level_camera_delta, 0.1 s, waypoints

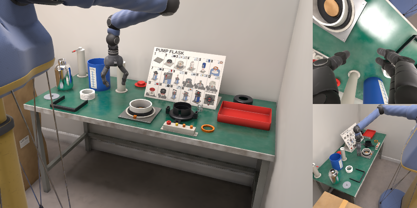R -236 692 1743, 0 100 0, -98 0 -20, 75, tips 0 -54 177, 15 43 178, -15 43 178. Base. Camera 846, 1 43 90, 100 -2 0

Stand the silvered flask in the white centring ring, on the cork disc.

R456488529500502500489t500511500i500498500m500498500 B500500500
